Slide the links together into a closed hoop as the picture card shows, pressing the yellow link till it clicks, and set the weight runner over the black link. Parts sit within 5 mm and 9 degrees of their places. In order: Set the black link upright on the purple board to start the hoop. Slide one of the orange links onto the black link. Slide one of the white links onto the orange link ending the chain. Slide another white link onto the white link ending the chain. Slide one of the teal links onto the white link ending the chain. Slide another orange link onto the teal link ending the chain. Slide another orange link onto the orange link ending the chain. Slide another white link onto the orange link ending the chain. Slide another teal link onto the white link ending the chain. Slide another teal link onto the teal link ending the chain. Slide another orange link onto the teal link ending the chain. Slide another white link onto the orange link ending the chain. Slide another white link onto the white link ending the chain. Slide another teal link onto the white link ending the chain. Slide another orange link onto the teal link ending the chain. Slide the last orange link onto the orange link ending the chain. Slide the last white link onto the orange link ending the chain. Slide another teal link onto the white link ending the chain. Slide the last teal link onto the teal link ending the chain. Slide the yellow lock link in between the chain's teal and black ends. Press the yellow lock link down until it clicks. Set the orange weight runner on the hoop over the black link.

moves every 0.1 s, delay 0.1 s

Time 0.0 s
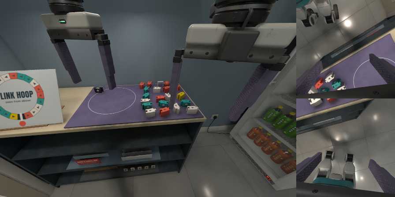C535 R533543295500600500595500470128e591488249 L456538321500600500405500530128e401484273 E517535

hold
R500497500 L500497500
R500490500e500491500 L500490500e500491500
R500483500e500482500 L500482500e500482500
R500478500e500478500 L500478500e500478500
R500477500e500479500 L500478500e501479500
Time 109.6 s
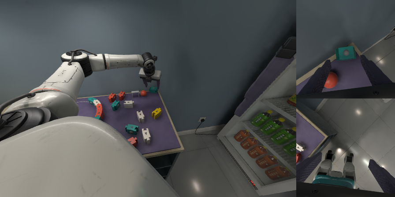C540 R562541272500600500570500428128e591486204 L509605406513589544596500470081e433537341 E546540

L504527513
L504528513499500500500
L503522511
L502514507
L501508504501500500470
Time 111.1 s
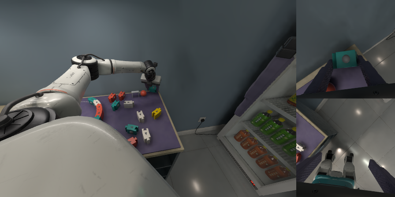C540 R562541272500600500570500428128e591486204 L510615411513589544596500471067e437540342 E546540

L487471487499504500500
L477474481499508500500
L461481472500512500500
L447487463500517500500
L436492455499521500500
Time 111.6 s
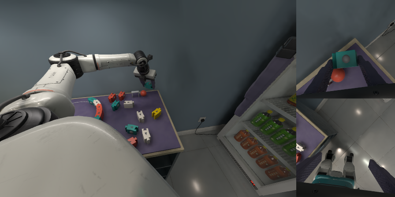C540 R562541272500600500570500428128e591486204 L496601399520589542590500457067e413538332 E546540

L429496451498523500500e431512437
L426499452498524501500e439517429
L427501455499524501500
L426502458499524500500
L425502461499524500500e477515435
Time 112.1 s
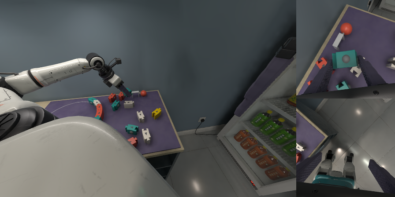C540 R562542272500600500570500428128e591487204 L457600374535589529563501422067e382546294 E546540

L424501464499524501500e487514448
L423501467499524501500e493508461
L422502471499524501500e497504476
L424504473499523501500e499501489
L434508477499520501500
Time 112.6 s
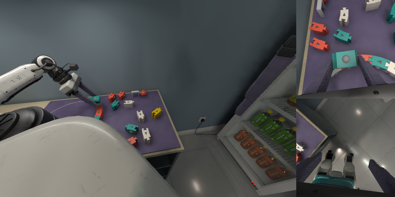C540 R562541272500600500570500428128e591486204 L415600356545589511522501402067e379551274 E546540

L446513483500517501500
L461518488500512501500
L475521493499507501500
L488523497499504501500
L496524499e502510501
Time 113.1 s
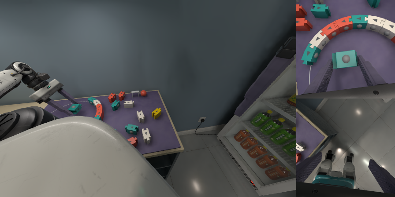C540 R562541272500600500570500428128e591486204 L392609348546589499498500400067e379551276 E546540

L499521500
L499516500
L499510500
L500506500501500500522
L500503500
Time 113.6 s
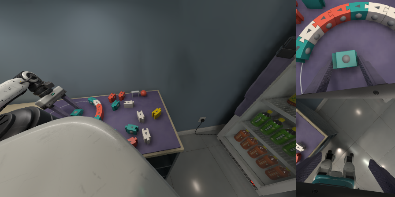C540 R562541272500600500570500428128e591486204 L392618348546589499497500400067e379554276 E546540

hold
hold
hold
hold
L500500500500500501500
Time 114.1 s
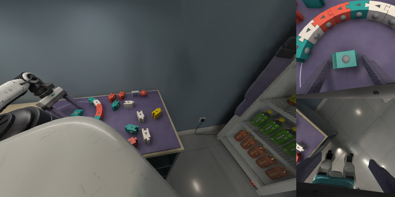C540 R562541272500600500570500428128e591486204 L392618348546589499497500400089e379555276 E546540

L500500500500500506500
L500500500500499513500
L500500500500500522500
L500499500501500529500e497480497
L501499500501500535500
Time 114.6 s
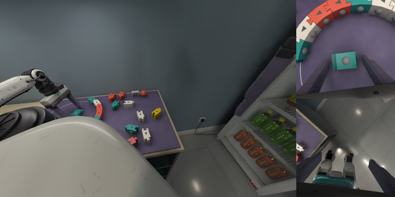C540 R562541272500600500570500428128e591486204 L392618348515599500498500400089e378548273 E546540

L500499500501500538500e501475520
L500499500501500539500
L500499500501500538500e510484547
L500499501501500534500
L500498501501500527500
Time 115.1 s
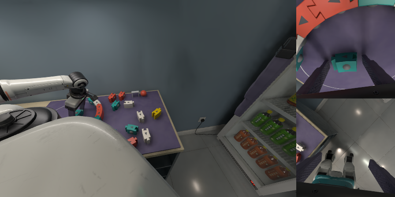C540 R562541272500600500570500428128e591486204 L392618348446584501497500400089e382537293 E546540

L500498500501500519500
L500499500500499512500
L500500500500499506500
hold
hold
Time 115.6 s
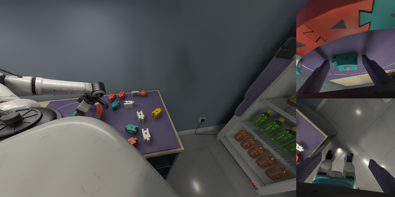C540 R562541272500600500570500428128e591486204 L392617348429570502498501400089e387537305 E546540

L500500499500500499462
hold
hold
hold
hold
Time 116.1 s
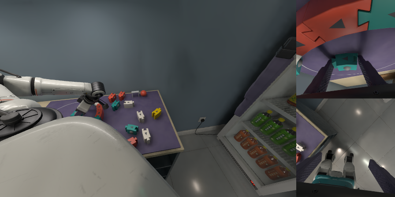C540 R562541272500600500570500428128e591486204 L392617348430571502498501400067e387537304 E546540

hold
L500499500
L500495500
L500491500
L500489500499500495500
L500489500499501487500e488502473
L500491500499500478500e483505459
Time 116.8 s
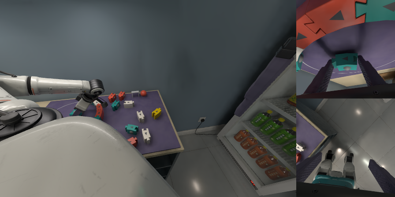C540 R562541272500600500570500428128e591487204 L392613348434575501498500400067e383537297 E546540

L501493499499500471500e483509452
L501496500500500465500e487512451
L501498500500500462500e493518460
L502498500499500461500
L502499501499500460500e500523484
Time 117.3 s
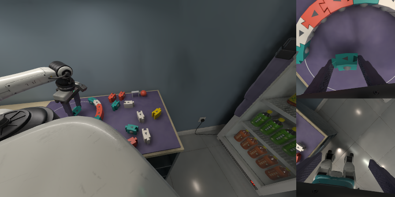C540 R562542272500600500570500428128e591486204 L393611348491600500498500400066e378545275 E546540

L502500500499500460500
L502500500499500462500
L502502500500500467500
L501505500500500473500e504509519
L501508500499500482500e504504517
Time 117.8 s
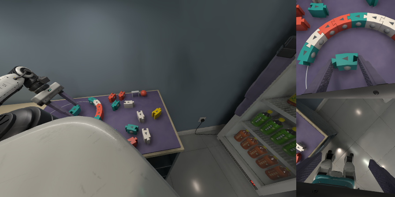C540 R562541272500600500570500428128e591486204 L394610348559581499498500400066e380555279 E546540

L500509500499500490500e503501513
L500509500500500495500e501500509
L499508500
L499507500
L500504500500500500522
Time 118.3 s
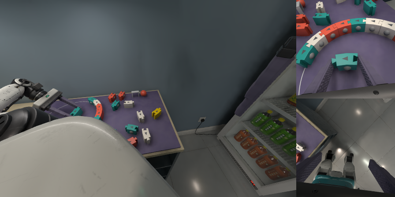C540 R562541272500600500570500428128e591486204 L394615348571571499498500400066e381556283 E546540

L500502500
hold
hold
L500499500500500501500
L500495500500500505500
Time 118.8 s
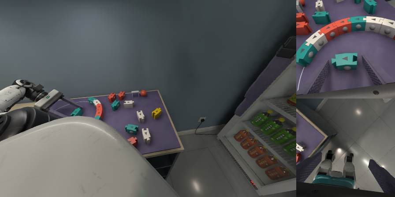C540 R562541272500600500570500428128e591486204 L394616348571571498498500400088e381556284 E546540

L499491499500499511500
L499487499499493518500
L499485500498485524500
L499485500496475528500e495470465
L500486499493467529500
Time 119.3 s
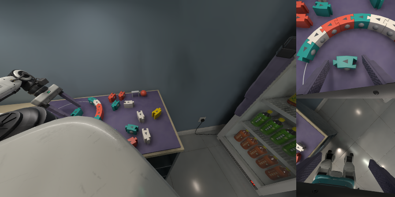C540 R562541272500600500570500428128e591486204 L393610348543590505515499401088e377543269 E546540

L500489499491461524500
L501493499489457519460e502468510
L500496499490454512460e503479517
L501499498492453506460e503486516
L501500498495458502462
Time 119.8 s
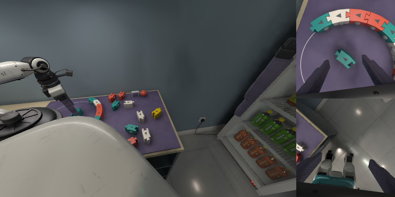C540 R562541272500600500570500428128e591486204 L393605347502600503582500442072e378527273 E546540

L500502499498465501500
L500502499500475500500
L501501499500484499500
L500500500500492500500e500502501
hold
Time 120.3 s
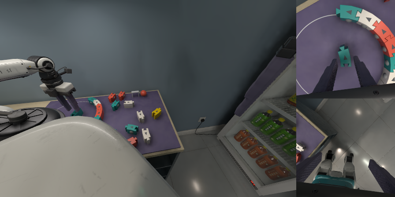C540 R562541272500600500570500428128e591486204 L393606347500600500599500490044e379525274 E546540

L500500500500500500500
hold
hold
hold
L500506500
L499512501500501500500
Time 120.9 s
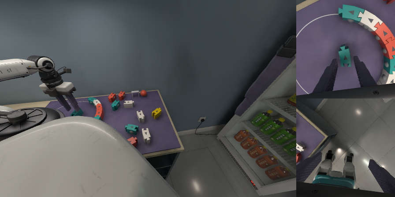C540 R562541272500600500570500428128e591486204 L393607347500600500600500491044e379526274 E546540

L499513501
L500512500
L500509500
L500506500500500500477
L500503500
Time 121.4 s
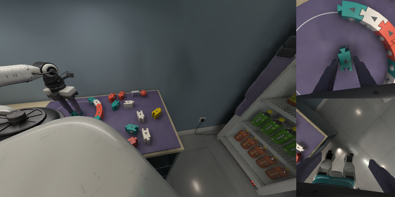C540 R562541272500600500570500428128e591486204 L393612347500600500599500490044e379527275 E546540

hold
hold
hold
hold
L500498500
L500491500
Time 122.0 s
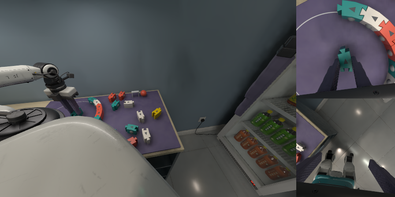C540 R562541272500600500570500428128e591486204 L393612347500600500599500490032e379527275 E546540

L500483500e500498497
L500476500e500497496
L500472500500499500500e500496495
L500475503500495500500
L500481509500489500500
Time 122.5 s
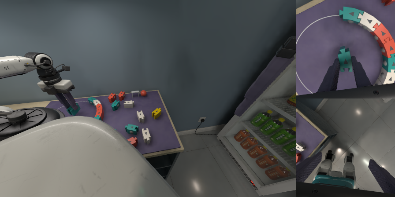C540 R562541272500600500570500428128e591486204 L393600347500600500600500493032e379525274 E546540

L500489516500480500500
L500495522500472500500
L499498526500466500500
L499500529500462500500e506501528
L499500531500460500500e507503528
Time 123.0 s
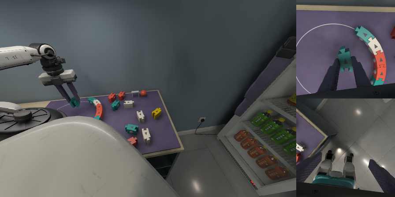C540 R562541272500600500570500428128e591486204 L392597360500600499588500547032e381523286 E546540

L499500531501460501500e508504528
L500500531501460501500
L500500530501461501500
L499502525500467500500
L499504520501474500500
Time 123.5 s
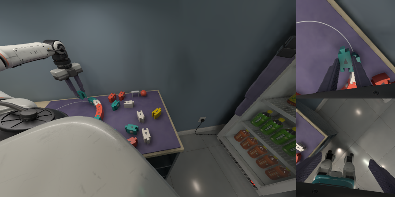C540 R562541272500600500570500428128e591486204 L392597376501600499533501594032e387525302 E546540

L500507513501483501500
L500509507500490501500
L500508504500495500500
L500507501
hold
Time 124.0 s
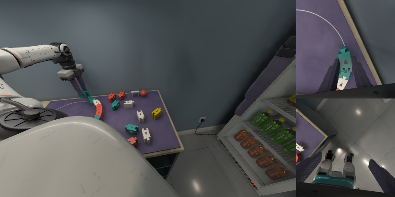C540 R562541272500600500570500428128e591486204 L392601380500600500515500599032e389527306 E546540

L500501500
hold
L500500500
hold
L500500500
L500502501500501500500
L500505501
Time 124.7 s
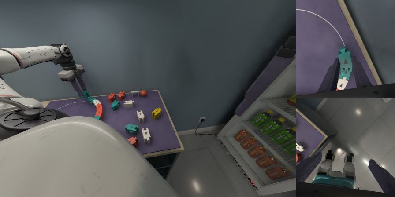C540 R562541272500600500570500428128e591486204 L392602380500600500516500599032e389527306 E546540

L500507500
L500511500
L501515500
L500516500
L500515501e500506502
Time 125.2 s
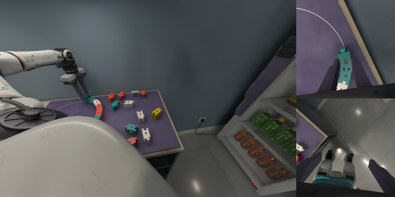C540 R562541272500600500570500428128e591486204 L392609380500600500516500599032e389528307 E546540

L500512501500499500500
L500509501500499500512
hold
hold
hold
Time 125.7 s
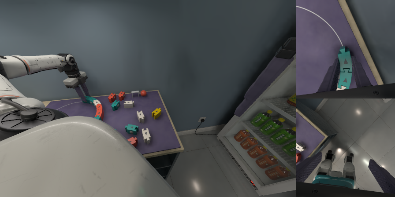C540 R562541272500600500570500428128e591486204 L392613381500600500515500599036e390530308 E546540

hold
hold
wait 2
L500493500
L501485499500501500500
L502481497500506500500
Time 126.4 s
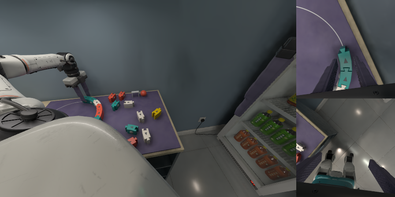C540 R562541272500600500570500428128e591486204 L392610381500600500516500599044e389529307 E546540

L504481495500512500500
L508485492500521500500
L511491488500530500500
L515496487500537500500e495498490
L519499487500541500500e495502491
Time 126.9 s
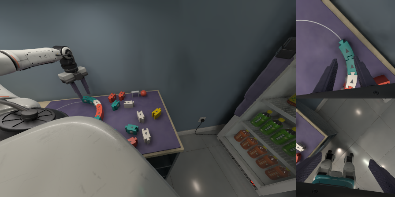C540 R562541272500600500570500428128e591486204 L397603376500600500559500581044e387526302 E546540

L521500488500543500500
L521500489499544499500
L521500491499544499500
L522500493500543500500
L523500494500543500500e500505502
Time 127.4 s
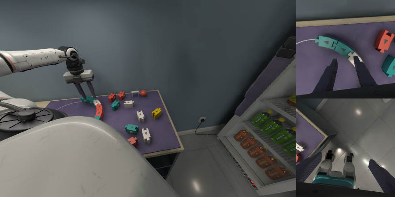C540 R562541272500600500570500428128e591486204 L409603370500600500600500509044e386526299 E546540

L523500495500543500500
L523501497499543500500
L524500499499544500500
L524500501500544499500
L523500503500543499500e505507511
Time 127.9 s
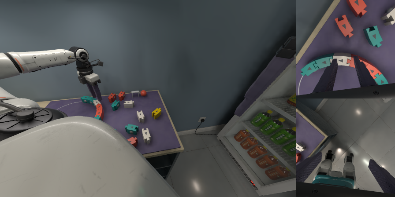C540 R562541272500600500570500428128e591486204 L422603369500600500573501431044e387528303 E546540

L523500505500543500500e506509513
L523500507500543500500e508507515
L522500509500544500500e509507516
L521500510499544500500
L520500512499543500500
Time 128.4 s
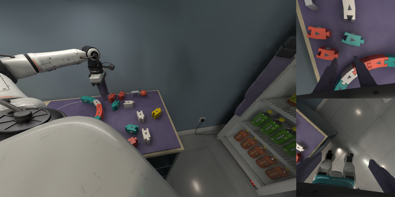C540 R562541272500600500570500428128e591486204 L435603373500600500497500400044e392532312 E546540

L519501513500543500500
L518500514501544500500
L517500516500544500500
L516500517500543500500
L516501518500543500500
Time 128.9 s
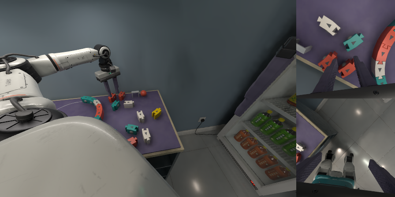C540 R562541272500600500570500428128e591486204 L445603381500600500423500436044e400537321 E546540

L515500519500544500500
L512500519500543500500
L509503517501536500500
L506506513501528500500
L503506509501519500500
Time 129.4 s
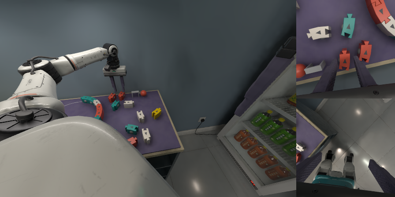C540 R562541272500600500570500428128e591486204 L451604391500600500400500503044e408541329 E546540

L502506506501511500500
L501504503500505500500
hold
hold
hold
L499505501
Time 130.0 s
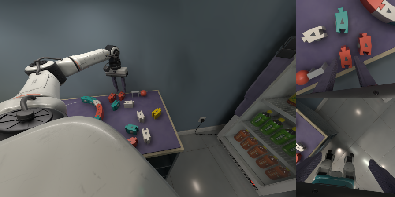C540 R562541272500600500570500428128e591486204 L452606392500600500401500514044e410542330 E546540

L499511501
L500514500
L500513500
L500509500
L500506500500500500477
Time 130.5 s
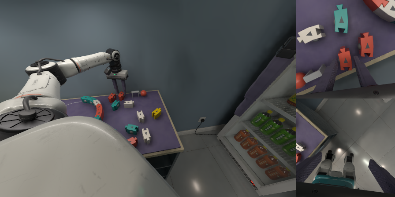C540 R562541272500600500570500428128e591486204 L451612393500600500401500514044e410543330 E546540

hold
hold
hold
hold
L500500500
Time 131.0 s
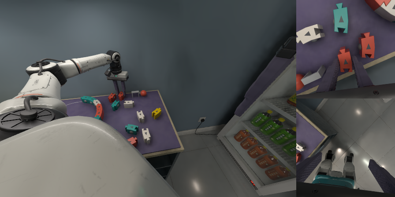C540 R562541272500600500570500428128e591486204 L451613393500600500401500514033e410543330 E546540

L500499500
L500491500
L500482500
L500475500
L500473499500499500500
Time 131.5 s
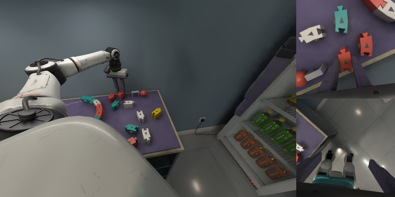C540 R562541272500600500570500428128e591486204 L451606393500600500401500514032e410542330 E546540

L499475497500494500500
L497480494500488500500
L494488489500479500500
L491495485500471500500
L488499482500464500500
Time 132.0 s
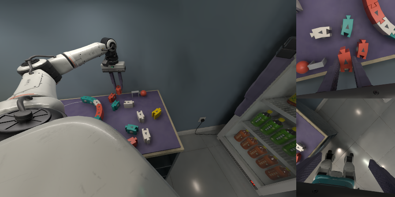C540 R562541272500600500570500428128e591486204 L449597388500600501402500482032e405539327 E546540

L484500481499458500500
L482500482499456499500e481493483
L481500483500457499500e482494482
L480500484500457500500e484494482
L480500485499456500500e485492481
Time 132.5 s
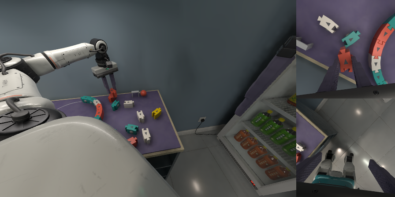C540 R562541272500600500570500428128e591486204 L439597378500600501447501415032e395535317 E546540

L479500486499456500500e487494483
L478500488500457500500
L477500489500457500500
L476500490500457500500
L476500492500457500500
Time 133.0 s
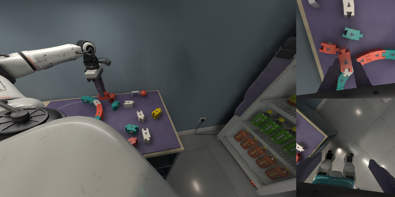C540 R562541272500600500570500428128e591486204 L426597371500600500528500404032e389531306 E546540

L476500493500457499500e491497483
L475500494500456500500
L474499496500456500500
L474499498500457500500
L475500500500457500500e496498490
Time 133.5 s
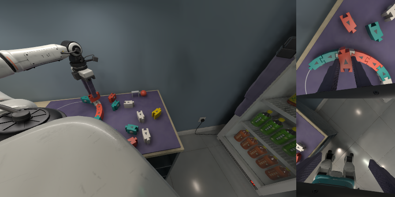C540 R562541272500600500570500428128e591486204 L412597369500600500590500457032e385528298 E546540

L475500501500457501500e497500493
L475500502500457501500
L475500504500457500500
L475500505500457500500
L475500507500457501500e501499501
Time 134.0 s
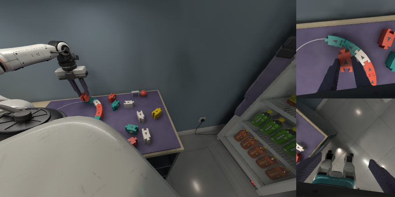C540 R562541272500600500570500428128e591486204 L398597370500600500592500539032e384526296 E546540

L475500508501456501500e501501504
L476500509501456500500e502501506
L477500510500457500500
L478500512500457501500
L479500513500458501500
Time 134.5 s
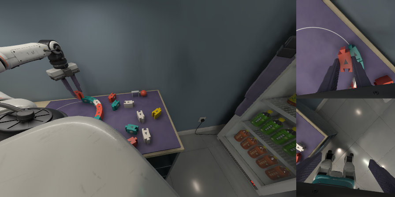C540 R562541272500600500570500428128e591486204 L385597375500600500531500595032e386526300 E546540

L483501512501465500500
L488504511501473501500
L493507508500481501500
L496508505500489500500
L498508502500495500500
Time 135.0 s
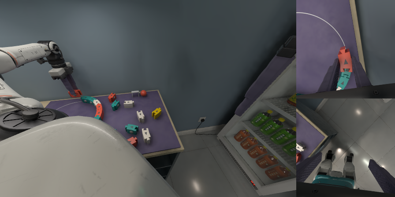C540 R562541272500600500570500428128e591486204 L379599381500600500485500599032e389528306 E546540

L499507500
L500504500
hold
hold
L500501500e499504499
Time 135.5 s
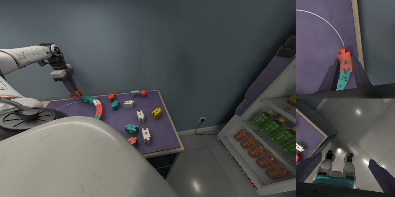C540 R562541272500600500570500428128e591486204 L378601381500600500483500599032e389528306 E546540

L500502500
L500504500
L500507500
L501511500
L501515500500501500500
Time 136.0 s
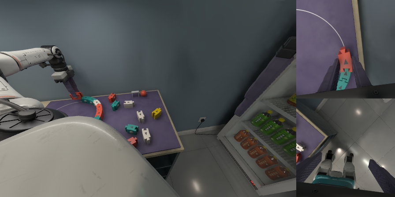C540 R562541272500600500570500428128e591486204 L378605381500600500483500599032e389530307 E546540

L500516500
L500516500
L500512500
L500508500500500500512
L500504500
